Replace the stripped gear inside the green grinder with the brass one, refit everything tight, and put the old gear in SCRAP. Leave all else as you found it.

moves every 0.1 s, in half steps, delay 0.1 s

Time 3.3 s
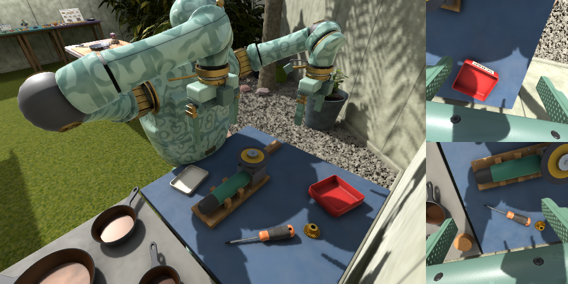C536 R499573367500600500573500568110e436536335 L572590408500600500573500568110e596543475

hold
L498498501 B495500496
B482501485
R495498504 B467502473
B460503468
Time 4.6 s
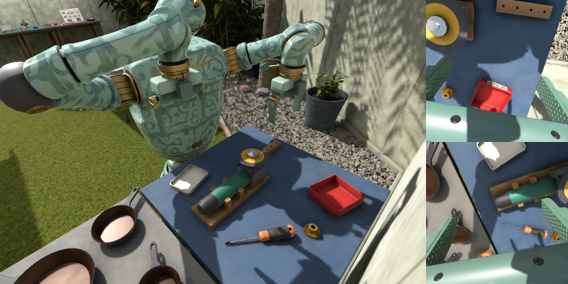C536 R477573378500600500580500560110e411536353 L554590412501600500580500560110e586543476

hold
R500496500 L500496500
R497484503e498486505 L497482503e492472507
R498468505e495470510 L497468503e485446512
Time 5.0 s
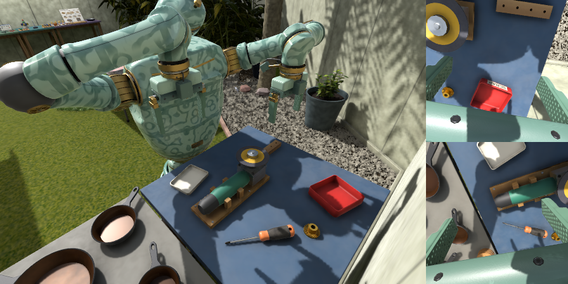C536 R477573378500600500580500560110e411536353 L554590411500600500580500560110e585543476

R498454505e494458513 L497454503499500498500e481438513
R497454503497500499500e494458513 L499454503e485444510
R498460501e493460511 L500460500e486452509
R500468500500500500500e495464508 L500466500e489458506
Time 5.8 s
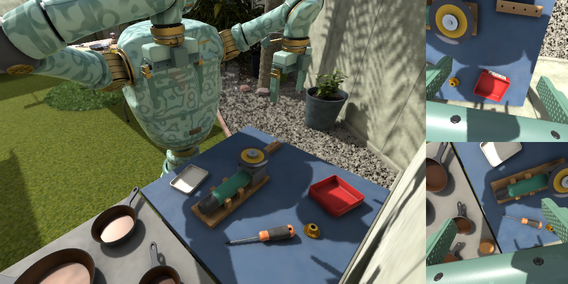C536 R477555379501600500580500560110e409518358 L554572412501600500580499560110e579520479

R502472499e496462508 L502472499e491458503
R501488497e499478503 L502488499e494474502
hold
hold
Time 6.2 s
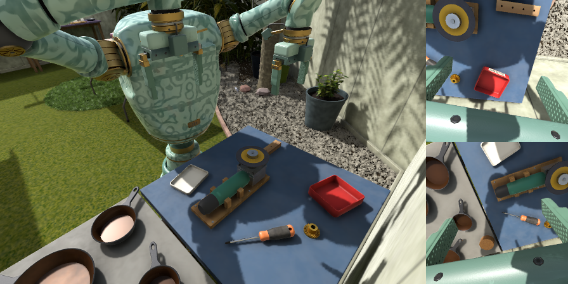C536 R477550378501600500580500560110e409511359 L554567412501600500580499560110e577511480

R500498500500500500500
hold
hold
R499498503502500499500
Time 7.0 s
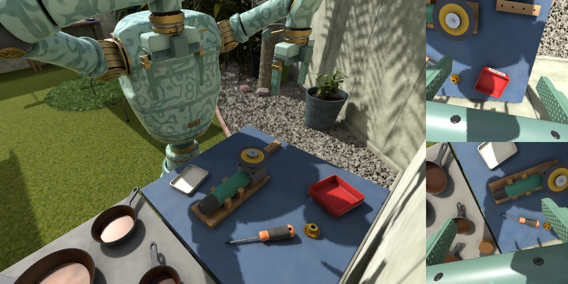C536 R478551379502600503581497558110e409511359 L554567412501600500580499560110e577511480

R516506526514512491500e498500501
R519504534520516490500e498500501
R522502541524518489500e497506497
R526500548527522488500e497506497
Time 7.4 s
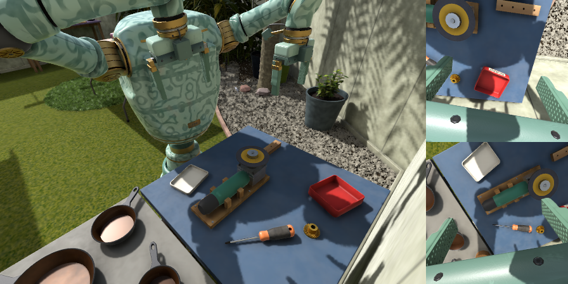C536 R482552386509598515586485549110e408511359 L554567412501600500580499560110e577511480

R528496553534528489500e495506498
R532488558541532489500e493506498
R536480563548538491500e493506498
R540472566553544493500e492508496
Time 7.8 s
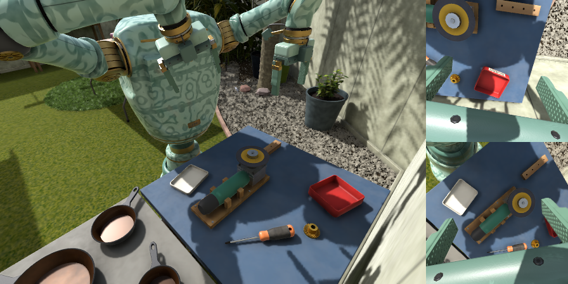C536 R489551398523590537592468522110e408512359 L554567412501600500580499560110e577512480

R541462566561548497500e492510496
R546452560568552500500e490510497
R550442550575556506500e492510496
R554432537581560512500e495508498
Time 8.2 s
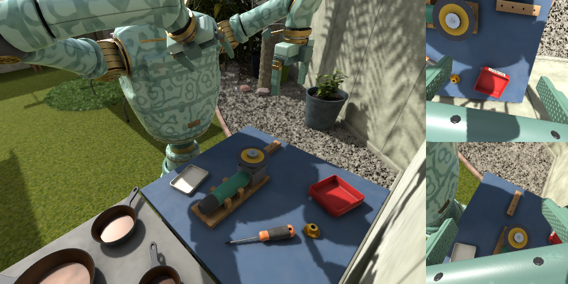C536 R499542411542566562591469471110e406513358 L554567412501600500580499560110e577512480

R557426522588564519500e490508497
R558426502594566525500e490512495
R560430478603568530500e492512496
R561442452609568534500e492512496
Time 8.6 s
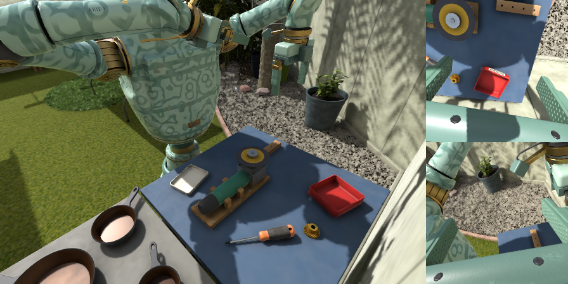C536 R512526414568529568565521427110e405515358 L554567412501600500580499560110e577511480

R560458431617568540500e494512496
R553478414621568545500
R543504403619566545500
R533530398619564545500
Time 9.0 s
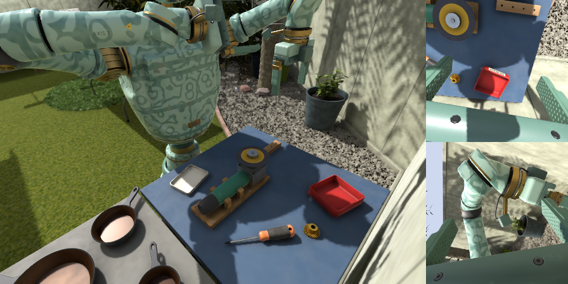C536 R525519395594505535507595469110e404516357 L554567412501600500580499560110e577511480

R522556398619564545500
R507576404617566544500e502502499
R491590414610566544500e499492503
R475600428603568543500
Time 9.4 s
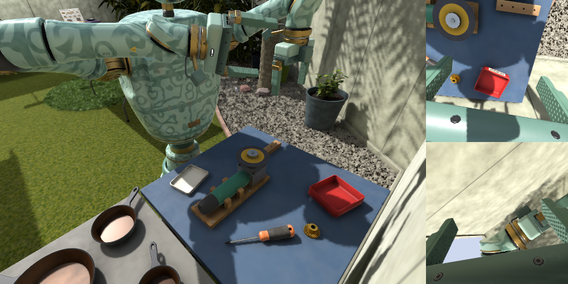C536 R528532377598520502482586548110e404518357 L554567411501600500580499560110e577511480

R461610442597570543500
R448612457590570541500
R436608471581570540500e504500500
R426600485571568542500e504498500
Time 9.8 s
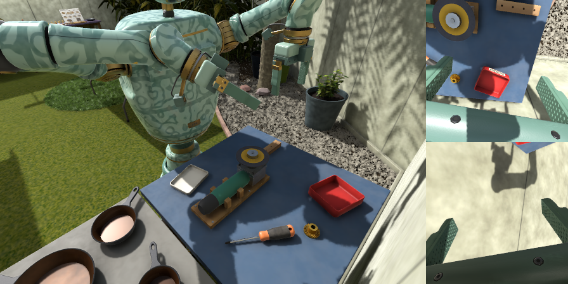C536 R519557365581555481505526597110e404518357 L554567412501600500580499560110e577511480

R420592498562566541500e506500500
R418582509556564541500e506498500
R416570516547560540500e509498501
R420556521538554539500e506498500
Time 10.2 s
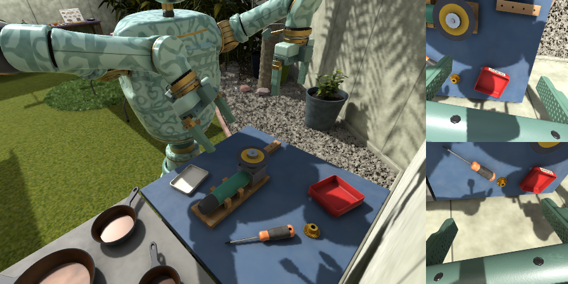C536 R501576365550585482550489586110e405518356 L554567412501600500580499560110e577511480

R425546523533550537500e506502498
R430534524527544533500e504500500
R436526524522538530500e504498500
R444518523519532527500e504498500
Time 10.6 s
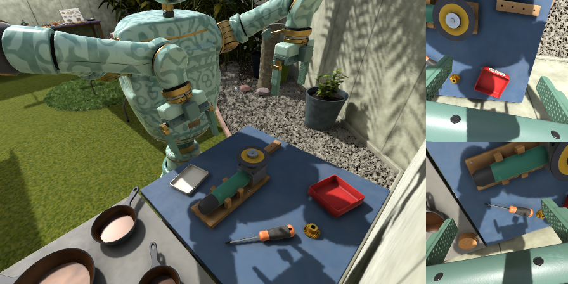C536 R485585370521597490580488559110e405519356 L554567412501600500580499560110e577512480

R455514521515526524500e506500500
R464510518510520520500e506500500
R473504512508516516500e504498500
R482502509506510511500e502500499
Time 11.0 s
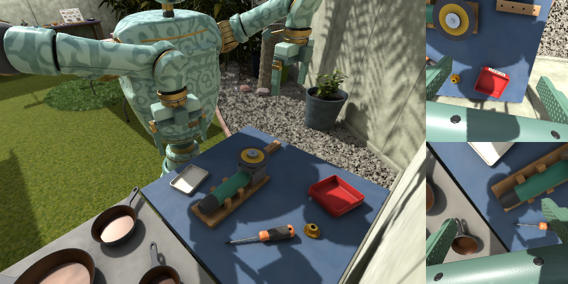C536 R476588374504600498590498543110e406518356 L554567412501600500580499560110e577511480

R489500506502506506500
hold
hold
R503502501500500500460 L498502501499500503460
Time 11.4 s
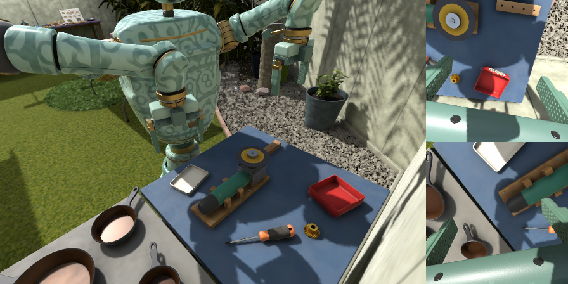C536 R474589375500600500592500539110e406518356 L554567412501600500580499560110e577511480

R513506506500502500460 L496512500491500510460
R528510513500506500460 L492528501482498520460
R554516525500514500477 L489552504468496535460
R576522534500520500500 L482570504456494548460
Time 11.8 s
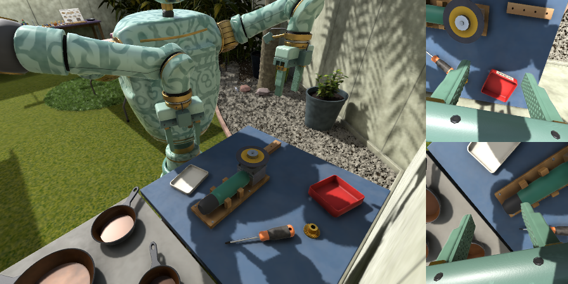C536 R479590377500600500594500535049e410518356 L552572411490599490578514560053e580516483

R589526539499522498500 L481578505450494555488
R594526542499524498500 L478576504447494558500
R592524541499524498500 L478572504449492557500
R593524542499524498500 L481570507449492557500
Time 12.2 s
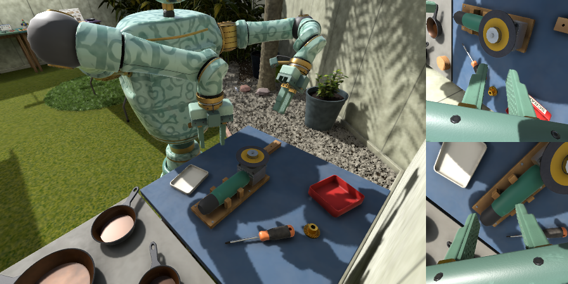C536 R498596385499600500598501518048e432517359 L548589412454577456559564549025e588541504

R589524539499524498500 L488566507449492553500
R583522535499522498500 L492562507452492550500
R566520529499518498500 L494552507461492540500
R546514519499512498500 L492538503473494529500e467592521
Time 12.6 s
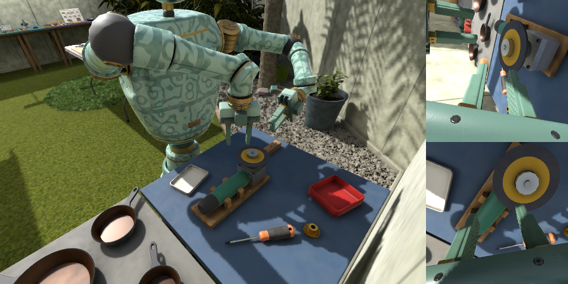C536 R519602394499600500600501500048e456521369 L545604414434530431523595520025e583566520

R533512513501508497500 L492530501479496523500e454606519
R530510512501508497500 L493532505479496523500e442610517
R528512513499508498500 L494534502480496522500e438602510
R521518511500506500500 L487542494485496518500e436594494
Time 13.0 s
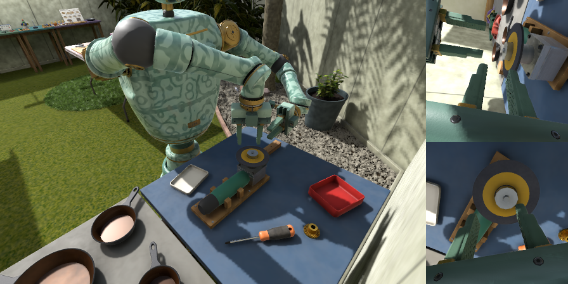C536 R525604396500600500600500494048e461523372 L543610414432510427507600506025e575583523

R513522506500504500500 L479544484490498512500e442578483
R505518502 L480536482e456554480
R500510500 L486524486e471532485
R500502500 L493510494
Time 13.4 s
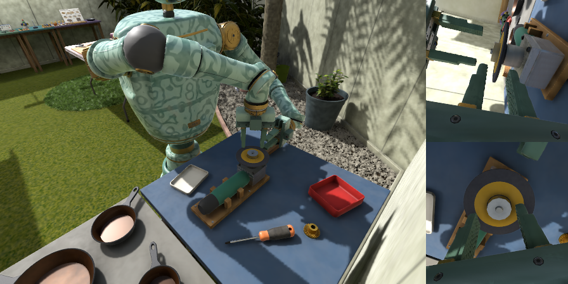C536 R528609398500600500600500492048e465526374 L540619411433500426500600500025e563600521

L497502499
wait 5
R498498501 L498498501
hold
hold
R500506496 L500498500
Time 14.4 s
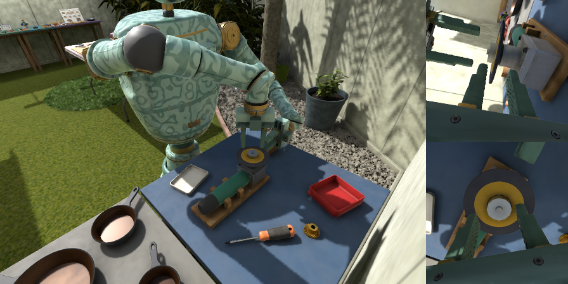C536 R528609398500600500600500492048e465526374 L539619411433500426500600500025e561602520

R502514493
R500526496
R500534500
R500528500
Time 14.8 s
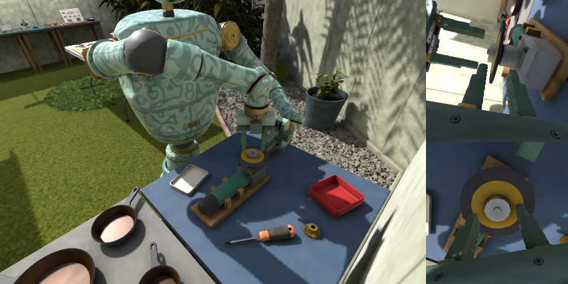C536 R528612397500600500600500491048e466529373 L539619411433500426500600500025e562601520

R500518500
hold
R498502501
R498500501500500500460
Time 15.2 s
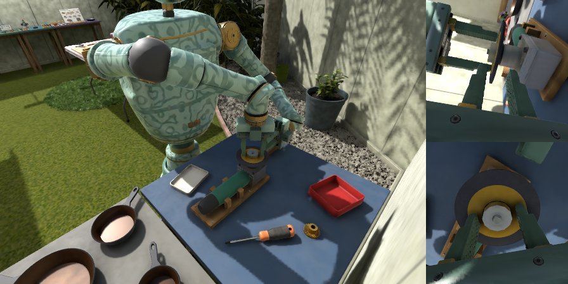C536 R528617396500600500600500492048e466532373 L540619411433500426500600500025e562601520

R498498501500500500460
R500498500500500500461
hold
hold
hold
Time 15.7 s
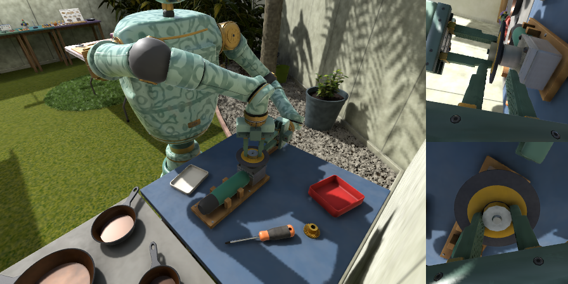C536 R528617396500600500600500492034e466532373 L540619411433500426500600500025e562602520

R498498501500482500500
R498498501500458500500
R499498503500428500500
R499498503500404500500
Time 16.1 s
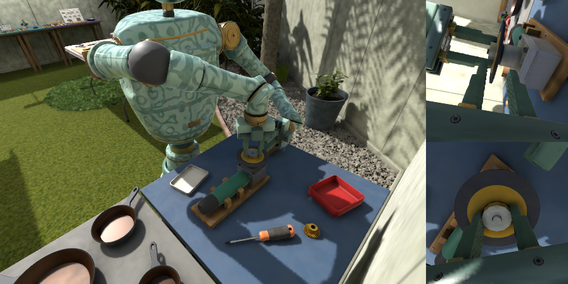C536 R528617396500600500599500513034e466533373 L540619410433500426500600500025e562602520

R499498503502392499500
R499498503502390499500
R499498503502390499500
R499498503502390499500
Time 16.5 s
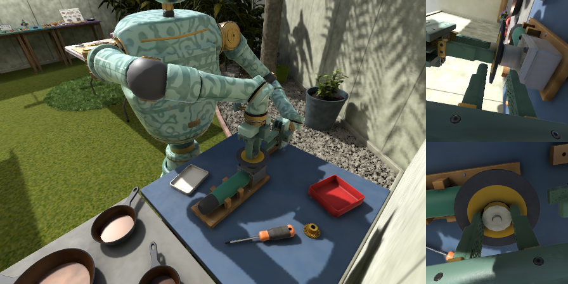C536 R528617396500600500559500581034e464540370 L540619410433500426500600500025e562602520

R501498502503390501500
R501498502503390501500
R501496502502392499500
R501496502502392499500
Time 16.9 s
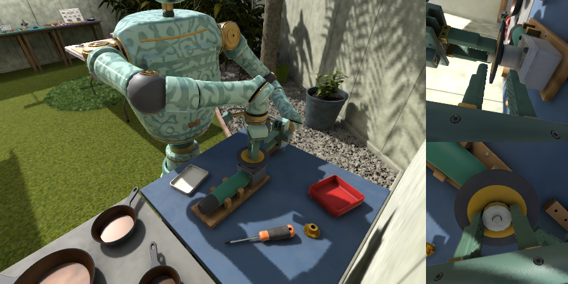C536 R528617396500600500479500598034e463547369 L539619411433500426500600500025e562601520

R501496502502390499500
R501496502502390499500
R501496502503392501500
R501496502503390501500
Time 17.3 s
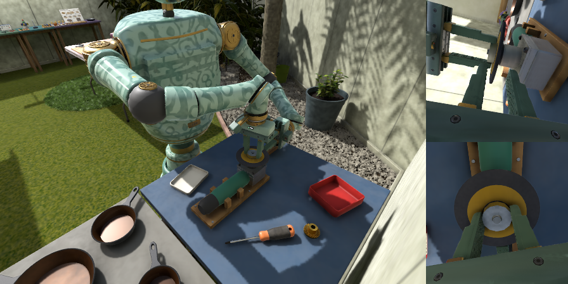C536 R528617396500600499413500550034e462554368 L539619411433500426500600500025e562601520

R501496502503390501500
R501496502501392502500
R501496502501390502500
R501496502501390502500
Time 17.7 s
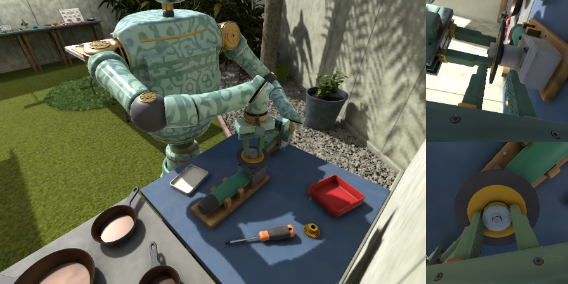C536 R528617396500600500405500469034e461560369 L539619410433500426500600500025e562601520

R501496502500390500500
R503496501500390500500
R503496501500392500500
R503496501500392500500
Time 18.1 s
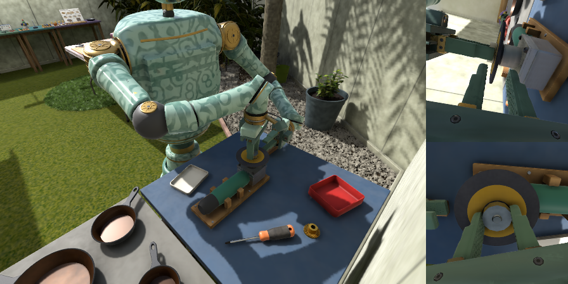C536 R528617396500600500460500409034e460566370 L539619410433500426500600500025e562601520

R503496501500390500500e500528511
R503496501500390500500
R503496501500390500500
R503496501500394500500
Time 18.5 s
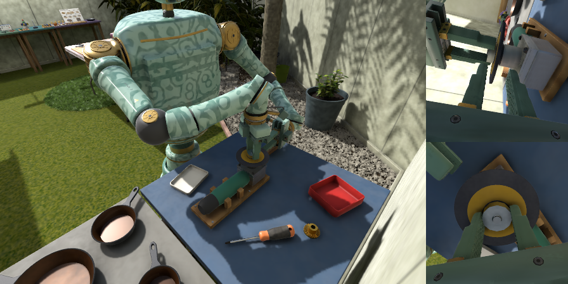C536 R528617396500600500550500414034e460573373 L539619410433500426500600500025e562602520

R503496501500414500500
R503496501500440500500
R503496501500468500500e503510508
R503496501500490500511
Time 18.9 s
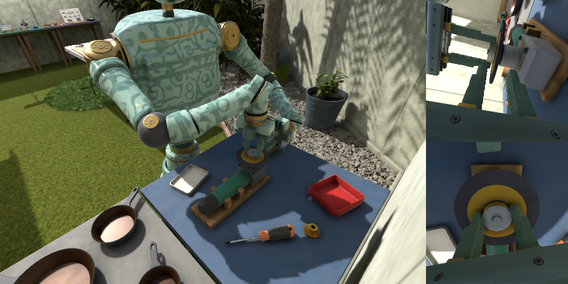C536 R528617397500600500584500446034e460575374 L539619411433500426500600500025e562602520

hold
hold
hold
R498500501500504500500
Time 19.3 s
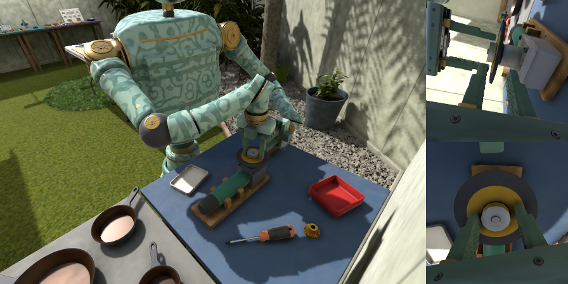C536 R528616397500600500585500447045e460576375 L540619411433500426500600500025e562602520

R498498501500518500500
R500498500500540500500
R500500500500568500500
R498500501500594500500
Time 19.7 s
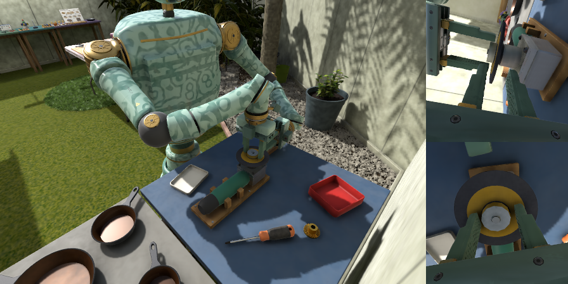C536 R528616397500600500571500430045e460575374 L540619411433500426500600500025e562602520

R498498501500606500500
R498498501500608500500
R498500501500608500500
R498500501500610500500e499480492
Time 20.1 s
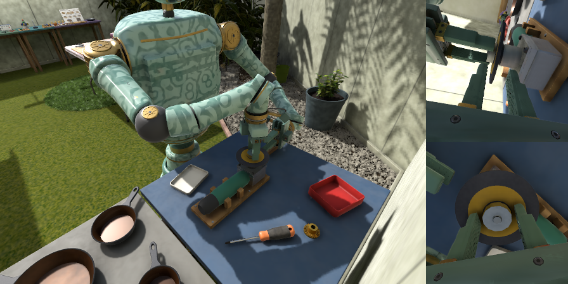C536 R528616397500600500488500401045e461568371 L539619411433500426500600500025e562602520

R500498500500608500500
R500498500500610500500
R498498501500610500500
R499500503500610500500
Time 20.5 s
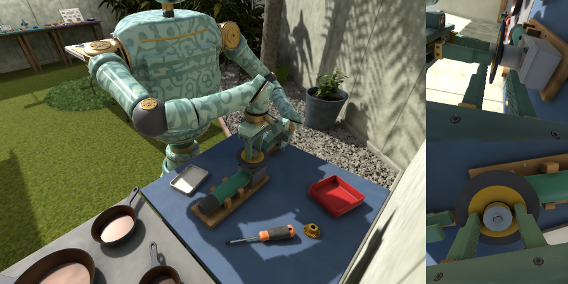C536 R528616396500600500425500434045e461564370 L539619411433500426500600500025e562602520

R498500501498610501500
R500498500498610501500
R501498502500608500500
R498498501500608500500
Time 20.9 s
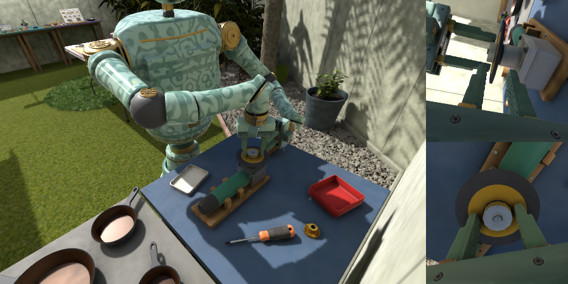C536 R528616397500600500401500512045e461557369 L539619411433500426500600500025e562602520

R498498501500610500500
R498498501500610500500
R498500501500608500500
R500500500500610500500
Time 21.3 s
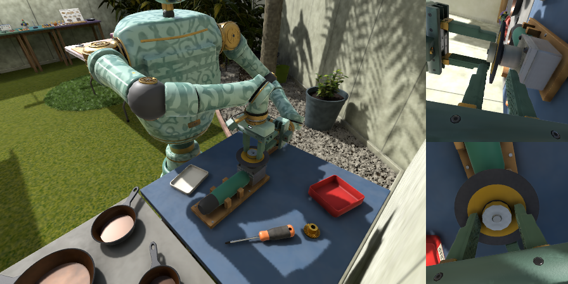C536 R528616396500600500443500582045e462551368 L539619411433500426500600500025e562602520

R500498500500608500500
R498498501500608500500
R498500501500608500500
R498500501500610500500
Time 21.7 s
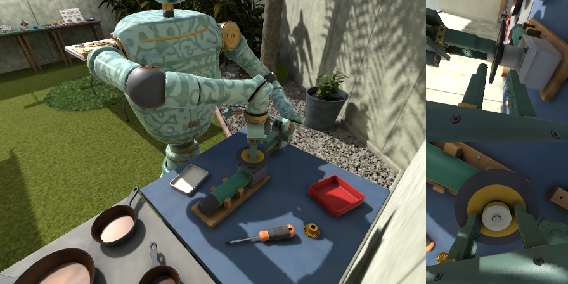C536 R528616397500600500522500598045e463545369 L539619411433500426500600500025e562602520

R500498500500610500500
R500498500498610501500
R498498501498612501500
R498498501500606500500
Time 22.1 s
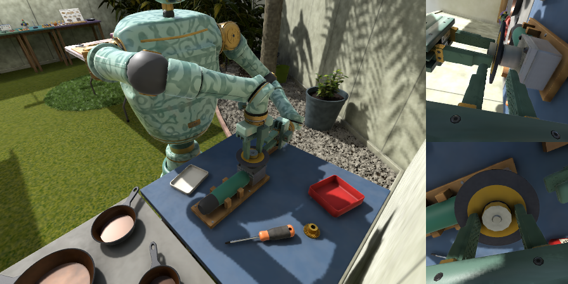C536 R528616396500600500588500548045e465537371 L539619411433500426500600500025e562602520

R498498501500584500500
R500500500500560500500
R500500500500532500500
R498498501500510500460
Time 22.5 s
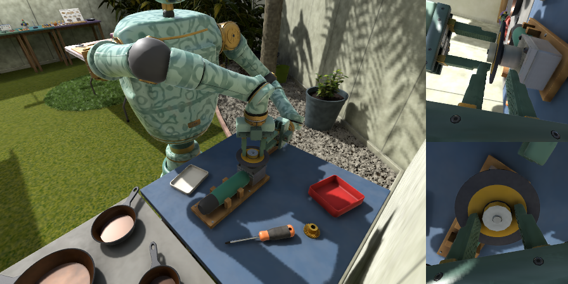C536 R528616396500600500600500492045e466532373 L540619411433500426500600500025e562602520

R498498501500500500460
R498498501500498500465
hold
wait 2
R498498501500482500500
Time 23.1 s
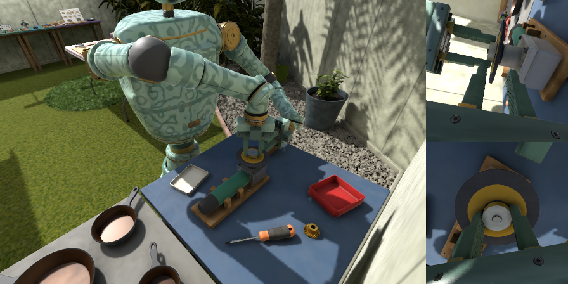C536 R528616396500600500600500492035e466531373 L540619411433500426500600500025e562602520

R498498501500460500500
R499498503500430500500
R499498503502404499500
R499498503502394499500
